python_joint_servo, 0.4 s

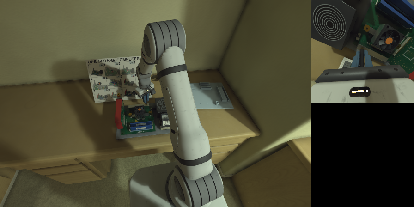R joints -9 41 103 0 36 160, 593 86 99, 0 0 -100, -48 87 0, 12. Torso joints 514. Camera -2 136 778, 63 -12 -77, -19 -98 0
arm.servo_j([-0.159, 0.717, 1.793, 0.003, 0.633, 2.792])
arm.gripper.move(0.012)
torso.move(0.514)

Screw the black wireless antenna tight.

arm.servo_j([-0.158, 0.721, 1.795, 0.002, 0.627, 2.774])
arm.gripper.move(0.027)
